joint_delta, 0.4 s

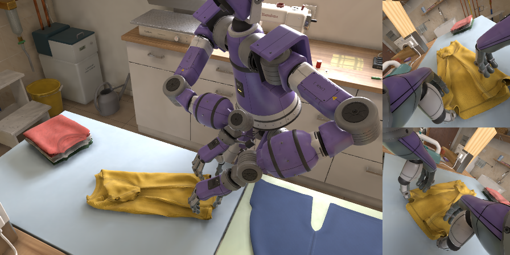R joints 74 -19 -100 95 -159 112 -63, 290 216 37, 5 6 -100, 99 -16 4, 40, tips 15 19 125, 21 74 125, 4 74 125, -12 75 122. L joints 85 94 -100 122 66 -21 13, 360 324 39, 0 -8 -100, -91 42 -3, 40, tips 15 -19 124, 21 -74 125, 4 -75 125, -12 -75 122. Torso joints 479. Base. Camera 694 895 850, -35 -71 -61, -90 44 0

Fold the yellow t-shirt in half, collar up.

R507508498498497491497490t500507500i500497500m500499500r500496500 L497492499486503520494490t500493500i500503500m500502500r500504500 B500500500
